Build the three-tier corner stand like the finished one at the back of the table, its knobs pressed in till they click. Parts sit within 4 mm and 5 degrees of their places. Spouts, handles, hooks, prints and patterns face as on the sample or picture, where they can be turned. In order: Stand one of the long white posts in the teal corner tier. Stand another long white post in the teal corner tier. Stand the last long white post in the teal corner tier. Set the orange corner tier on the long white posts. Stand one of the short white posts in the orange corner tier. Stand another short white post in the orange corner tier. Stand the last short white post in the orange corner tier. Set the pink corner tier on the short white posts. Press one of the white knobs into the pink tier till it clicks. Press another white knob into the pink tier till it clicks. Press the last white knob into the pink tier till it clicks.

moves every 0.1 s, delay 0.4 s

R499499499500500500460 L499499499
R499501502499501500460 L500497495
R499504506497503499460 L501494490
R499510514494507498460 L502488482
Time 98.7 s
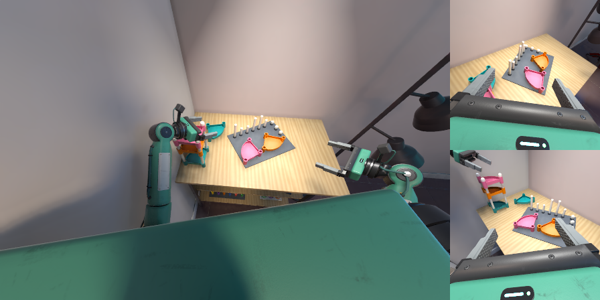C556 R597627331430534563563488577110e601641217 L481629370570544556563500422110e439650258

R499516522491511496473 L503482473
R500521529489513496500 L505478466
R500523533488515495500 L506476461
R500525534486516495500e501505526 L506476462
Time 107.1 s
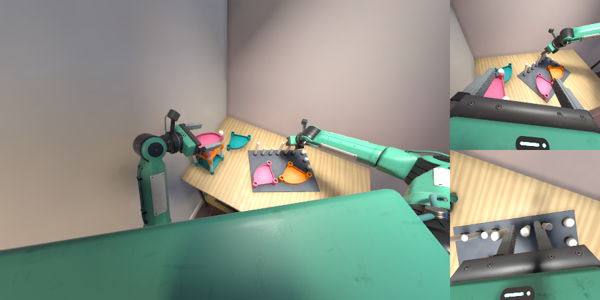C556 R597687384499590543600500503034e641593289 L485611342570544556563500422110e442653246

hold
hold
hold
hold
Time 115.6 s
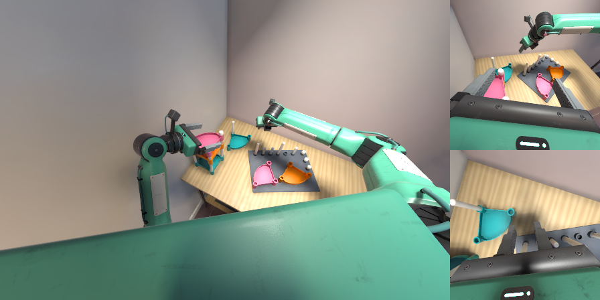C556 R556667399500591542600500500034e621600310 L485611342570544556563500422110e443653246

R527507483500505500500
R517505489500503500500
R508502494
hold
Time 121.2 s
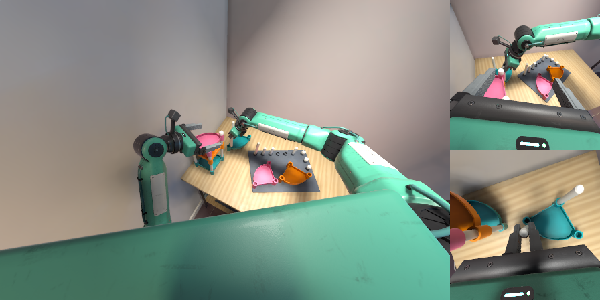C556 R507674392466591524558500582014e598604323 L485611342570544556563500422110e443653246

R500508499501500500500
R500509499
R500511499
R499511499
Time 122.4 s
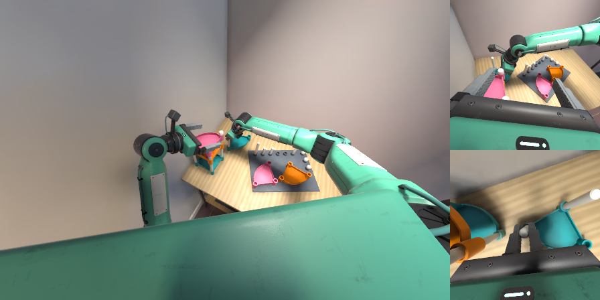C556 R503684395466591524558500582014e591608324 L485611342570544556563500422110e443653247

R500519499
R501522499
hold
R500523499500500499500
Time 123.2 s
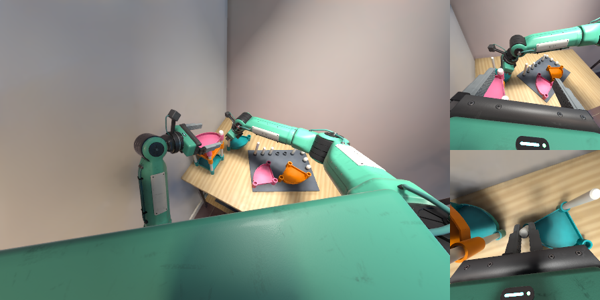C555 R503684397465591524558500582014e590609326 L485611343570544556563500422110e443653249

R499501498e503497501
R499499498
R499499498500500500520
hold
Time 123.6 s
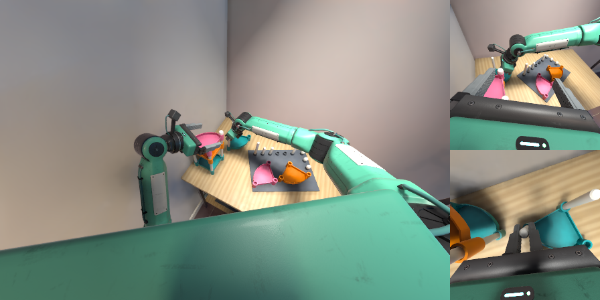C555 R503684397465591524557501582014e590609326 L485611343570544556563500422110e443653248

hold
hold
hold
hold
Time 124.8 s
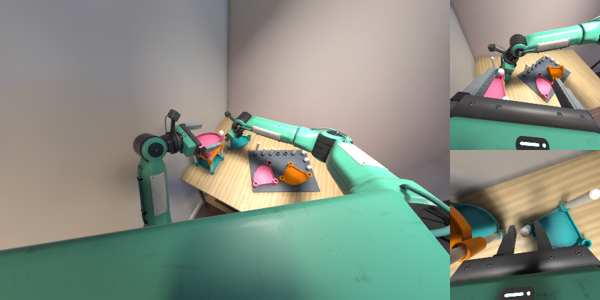C556 R503682394466591524558500582034e592607324 L485611342570544556563500422110e443653246

R523489494500513500500
R527494493500516500500
R529497492501517500500
R530498492501517500500
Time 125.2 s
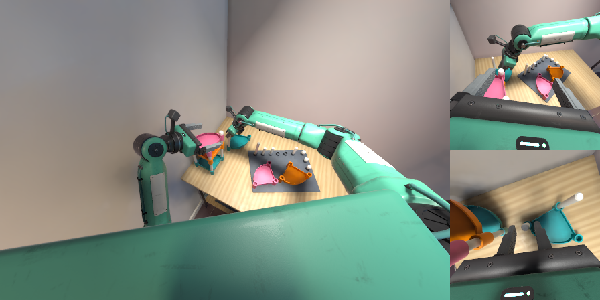C556 R504674394466591524559500581034e597603324 L485611342570544556563500422110e443653246

R529499492500518500500
R529500492500518500500
R530501491500517500500
R530501492501517500500
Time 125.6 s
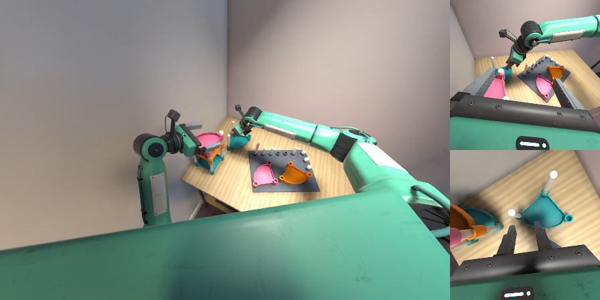C556 R516670391473591532576500565034e606602320 L485611342570544556563500422110e443653246

R530503491501518500500
R529504492500517500500
R527505492500516500500e512499490
R524506493500514500500
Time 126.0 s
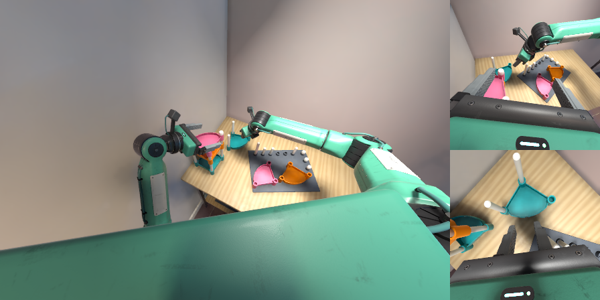C556 R528670389481591537589500546034e614603314 L485611342570544556563500422110e443653246

R518506494500509500500
R511504496500505500500
R505501497
R501500498500501499500
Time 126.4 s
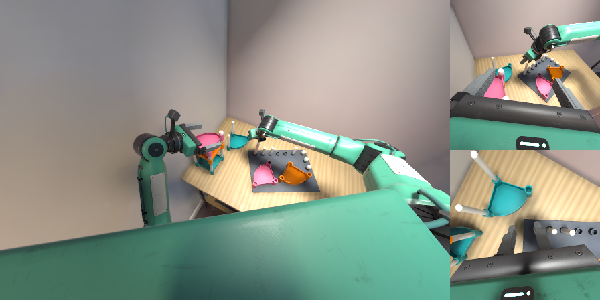C556 R542672385492591541598500519034e620603308 L485611342570544556563500422110e443653246

hold
hold
R499507499
R499516499501500501500
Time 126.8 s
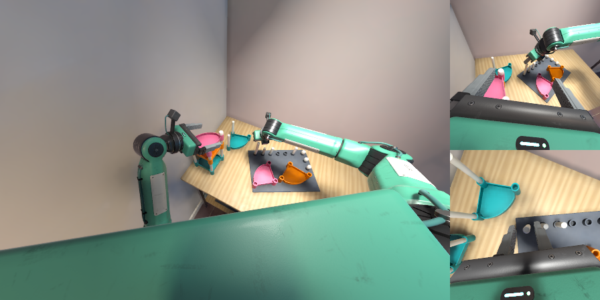C556 R548674384496591542600500509034e623603306 L485611342570544556563500422110e443653246

R499523499
R499525500
R499521499
R499514499
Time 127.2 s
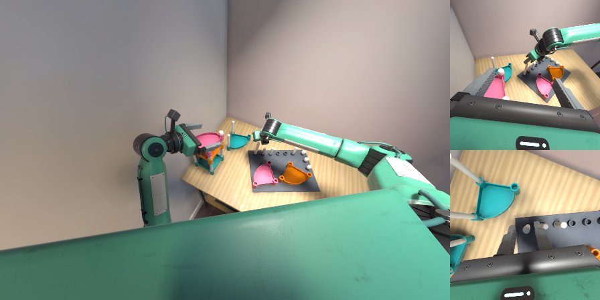C556 R548675384497591542600499509034e622604306 L485611342570544556563500422110e443653246

R499507499
hold
hold
R500498498500500500466
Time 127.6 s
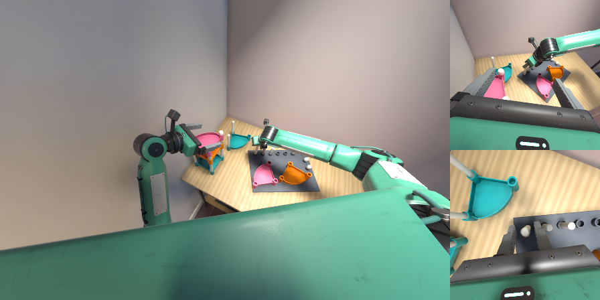C556 R548686384496590542600500509034e620608304 L485611342570544556563500422110e443653246

hold
hold
R499499499
hold
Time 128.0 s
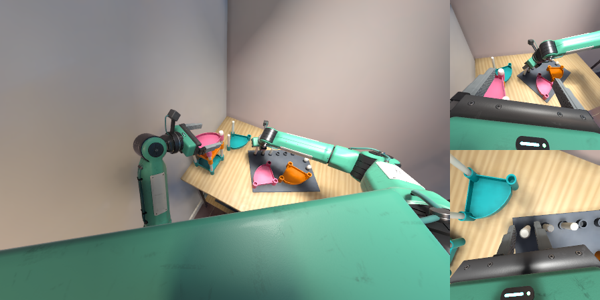C556 R548688384496590543600500509034e619609304 L485611342570544556563500422110e443653246

hold
R499492499
R499484500
R499475501
R498470503
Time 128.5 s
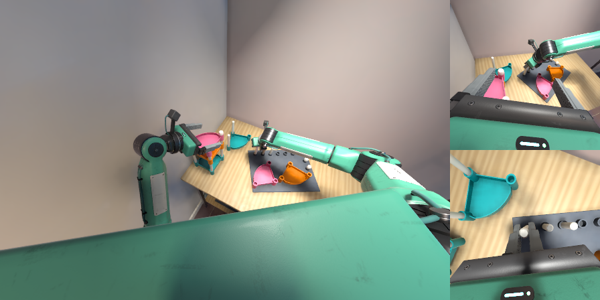C556 R548688384496590542600500509014e620609304 L485611342570544556563500422110e443653246

R495470511e498488512
R492475521
R489483533500499499500
R487492541
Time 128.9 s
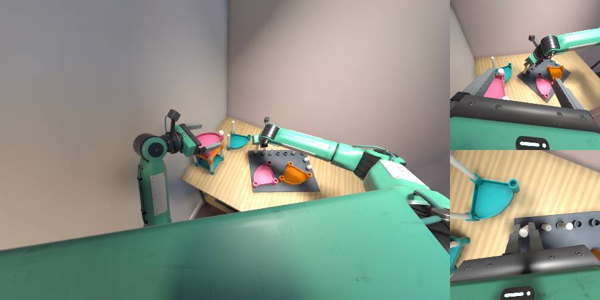C556 R548680384496590542600500509014e621607304 L485611342570544556563500422110e443653246

R487499542500499500500
R489504537500498500500
R492505526
R495504515
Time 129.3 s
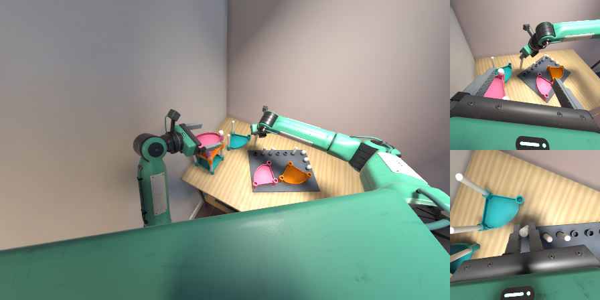C556 R544672396496591542600500510014e617603311 L485611342570544556563500422110e443653247

R497502506
hold
hold
hold
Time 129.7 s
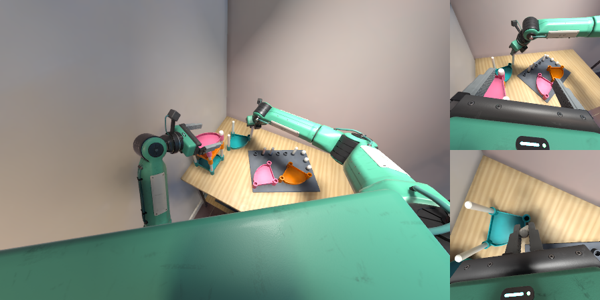C556 R541674410495591541599500512014e606604319 L485611342570544556563500422110e443653246

R499501504
R499502509
R498501511
R498500509
R499502505
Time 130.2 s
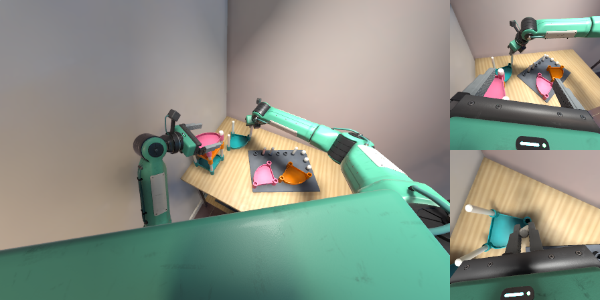C556 R540674411495591542599500512014e604604320 L485611342570544556563500422110e443653246

R500505501
R500508499
R499509498
R499510499
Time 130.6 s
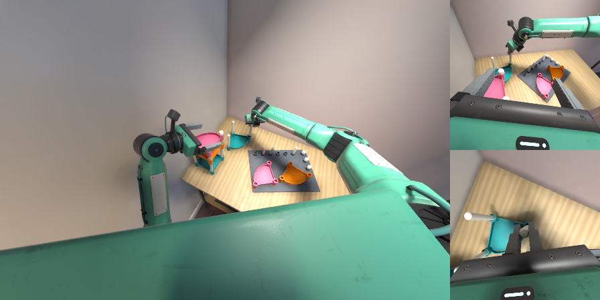C556 R540675415495591542599500512014e600604322 L485611342570544556563500422110e443653246

R499511499
R500512498
R500516499
R501519499
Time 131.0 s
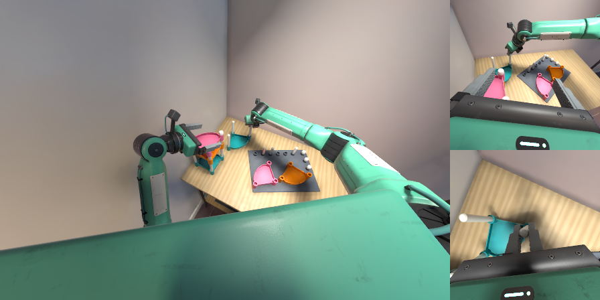C556 R540679416495591542599500512014e599606322 L485611342570544556563500422110e443653246

R501520500
R501516499
hold
hold
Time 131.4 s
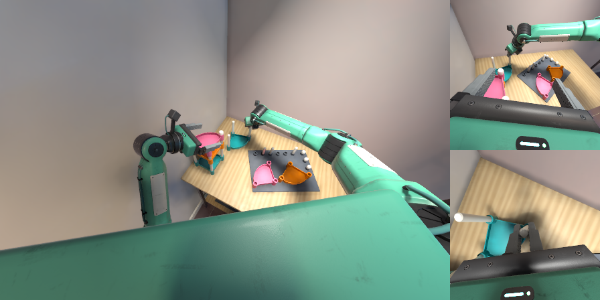C555 R540682417495590542599500512014e597607323 L485611342570544556563500422110e443653247

hold
R500507499
R500501498
R500499498
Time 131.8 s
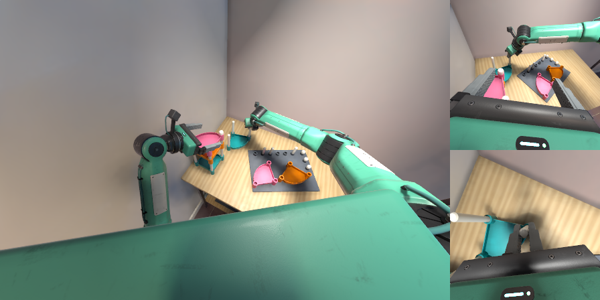C555 R540684418495590542599500512014e596608323 L485611343570544556563500422110e443653248

R500499498500500500520
hold
hold
hold
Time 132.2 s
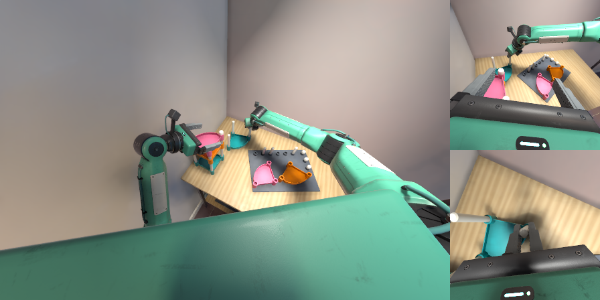C556 R540684417495591542599500512014e597608322 L485611343570544556563500422110e443653247

hold
hold
R499492499
R499485498
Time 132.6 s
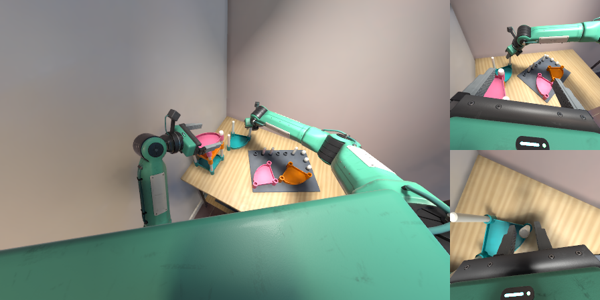C556 R540684416495591542599500512034e597608321 L485611342570544556563500422110e443653246

R500478497
R502476494
R506480486500497500500
R512488476499495499492
R518496467499492500500e534493483
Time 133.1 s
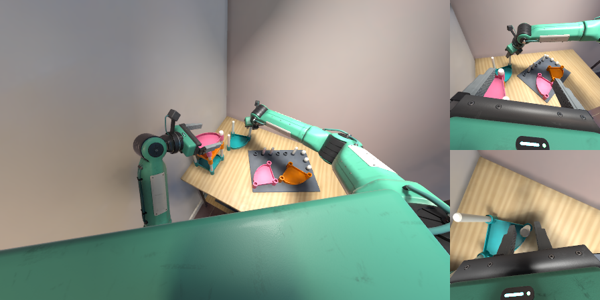C556 R540681416495591542599500512034e598607321 L485611342570544556563500422110e443653246

R523502461500489500500e539492477
R528506459500488500500
R529507459499487500500
R531509460499487500500
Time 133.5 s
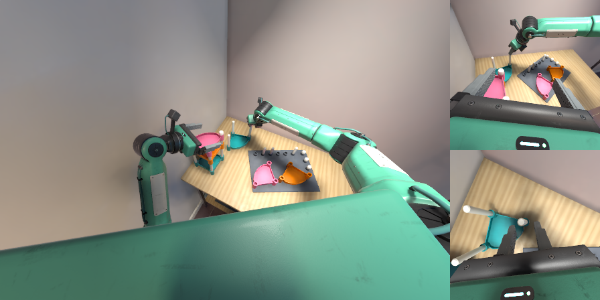C556 R542674412494591542599500514034e607604318 L485611342570544556563500422110e443653246

R532509462499487500500
R534510463499488500500
R535510465500488500500
R537510466500487500500
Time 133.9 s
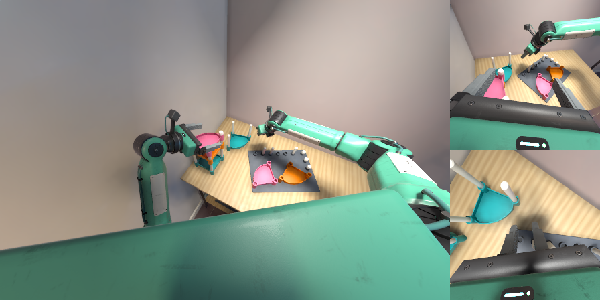C556 R553675396488591540596499530026e624600307 L485611342570544556563500422110e443653246

R538510467499487500500
R539510469499488500500
R539511471500488500500
R540512472500487499500
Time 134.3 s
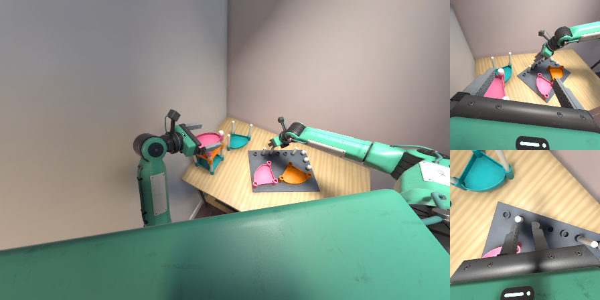C556 R567679380481591537588500547026e638593294 L485611342570544556563500422110e443653246

R540511473500487499500
R538510475499489500500
R534510478499491500500
R524508484500493500500
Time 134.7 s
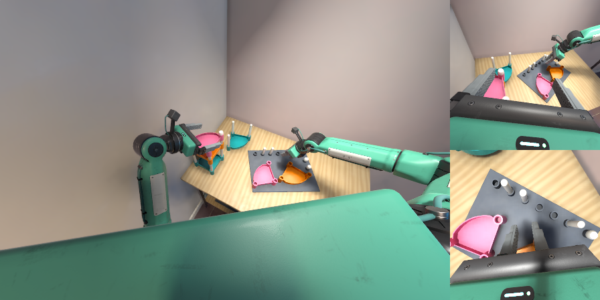C556 R586685365473591532577500564026e647585283 L485611342570544556563500422110e442653246

R515505489500495499500
R506502494
hold
R499499499500500500500
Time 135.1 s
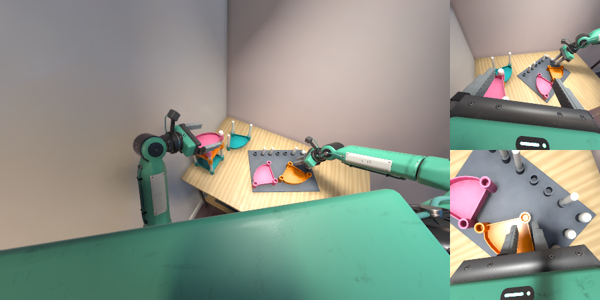C556 R602690355469591527565500576026e651579276 L485611342570544556563500422110e442653247

hold
hold
R499508499
R499518499
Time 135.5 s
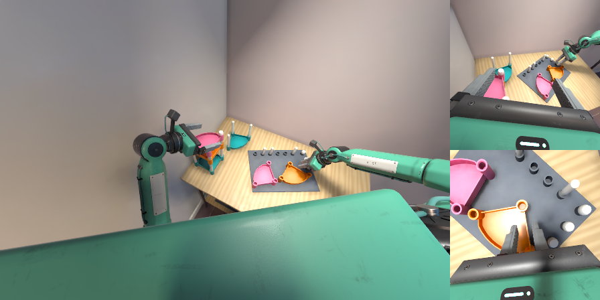C556 R607692353468591525562500579026e652578275 L485611342570544556563500422110e442653247

R498524499
R499525500e492516509
R499521499501500500500
R499514500
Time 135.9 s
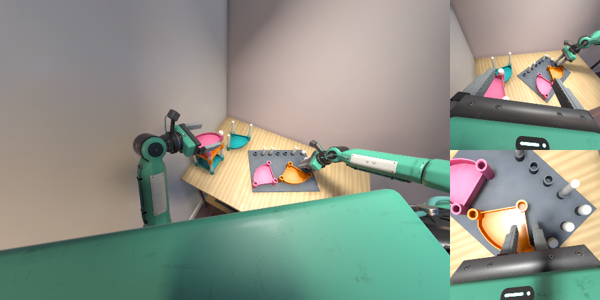C556 R607692353468591525562500579026e652579275 L485611342570544556563500422110e442653247

R499507498
hold
hold
R499498499500500500474
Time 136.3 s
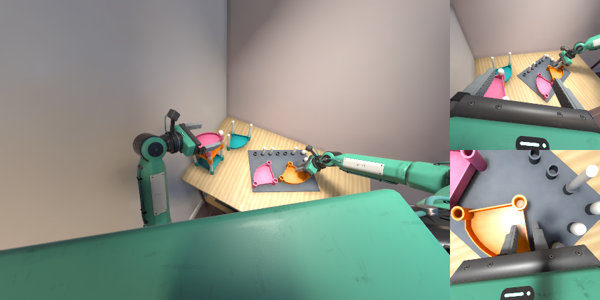C556 R606703353467591526562500579026e649585278 L485611342570545556563500422110e442653247

hold
hold
R499499499
hold
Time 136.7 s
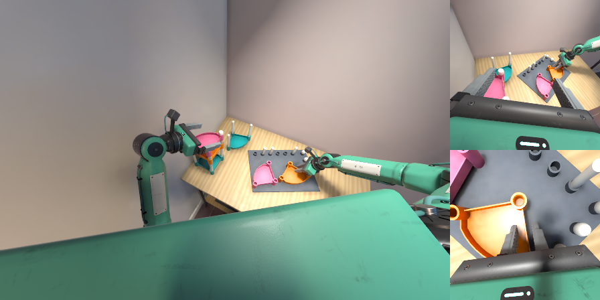C556 R606705353468591526562500579026e648587279 L485611342570544556563500422110e442653247

hold
R499491499
R498481500
R494469504500499500500
R488461508500498500500
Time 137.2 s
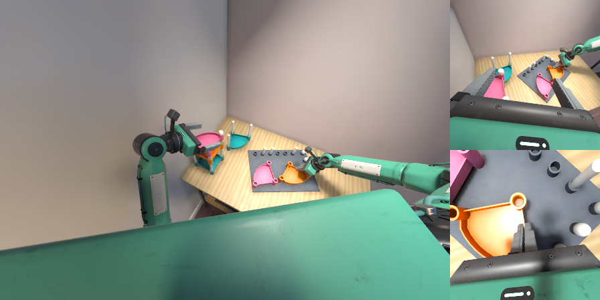C556 R606705353467591526562500579001e648587279 L485611342570544556563500422110e442653247

R479458514500496500500
R471461520500495500500
R465467526500495500500
R461472530500495500500
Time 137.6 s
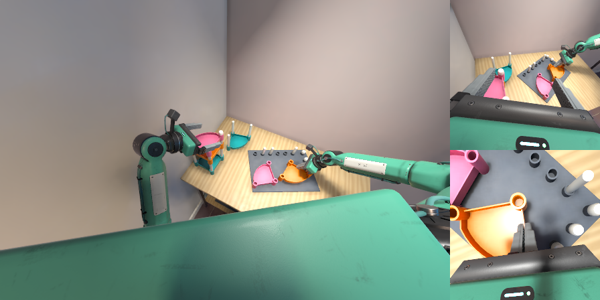C556 R605698353467591525561500579001e650582278 L485611342570544556563500422110e442653247

R459476531500494500500
R459479532500494500500
R458482533500495500500e478512533
R457484532500495500500
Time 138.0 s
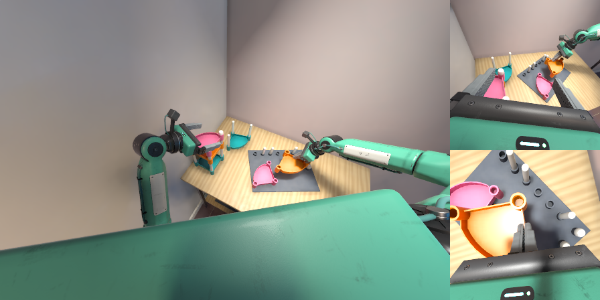C556 R595682362466591523556500583001e650579281 L485611342570544556563500422110e442653247

R457485533500494500500
R456487533500494500500
R456488534501495500500
R456489534501495500500
